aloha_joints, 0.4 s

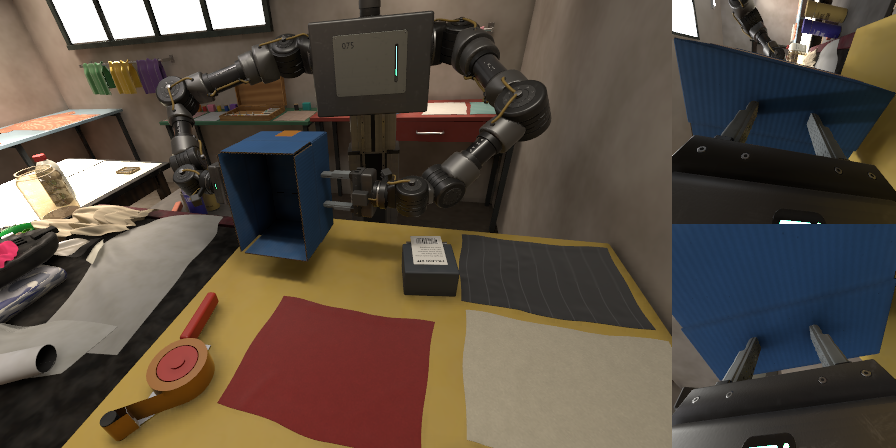R joints 57 73 -101 97 18 58 -32, 444 -310 1008, 16 99 0, 8 -1 -100, 70. L joints 74 17 -120 83 27 35 -19, 483 -102 1009, -22 -98 -1, 8 -1 -100, 70. Torso joints 794. Base. Camera 1183 31 1366, -83 -14 -54, -12 99 -8
[1.287, 0.292, -2.088, 1.442, 0.478, 0.615, -0.324, 0.63, 0.992, 1.266, -1.761, 1.689, 0.318, 1.009, -0.552, 0.63, 0.794, 0.000, 0.000, 0.000]

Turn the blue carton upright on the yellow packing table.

[1.316, 0.275, -2.136, 1.449, 0.495, 0.601, -0.483, 0.63, 1.102, 1.205, -1.829, 1.599, 0.219, 1.132, -0.762, 0.63, 0.794, 0.000, 0.000, 0.000]
